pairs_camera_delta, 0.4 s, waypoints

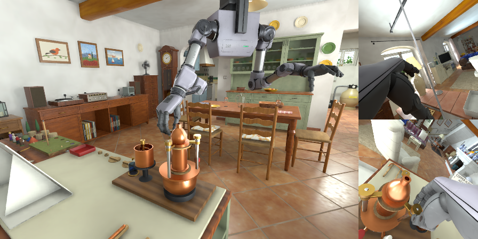R -33 43 678, 3 97 24, -70 19 -69, 20, tips 12 28 124, 22 64 125, 5 64 124, -11 41 61, -27 37 55. L 701 -183 850, -8 86 -51, -30 46 83, 96, tips 15 12 123, 26 -105 124, 5 -106 125, -16 -106 122, -40 -102 103. Base. Camera 467, -1 -97 -25

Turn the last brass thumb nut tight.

R: position x=+1 y=+0 z=-2 rotation rx=+0.9 ry=+51.9 rz=+13.6 grip=-16 thumb thumb_x=+6 thumb_y=+16 thumb_z=-4 index index_x=+0 index_y=-6 index_z=-2 middle middle_x=+0 middle_y=-7 middle_z=-2 ring ring_x=+0 ring_y=+1 ring_z=-5 little little_x=+0 little_y=+1 little_z=-3 | L: position x=+0 y=+0 z=+0 rotation rx=+0.0 ry=+0.1 rz=+0.1 | base forward=+0 left=+0 turn_left=+0.0
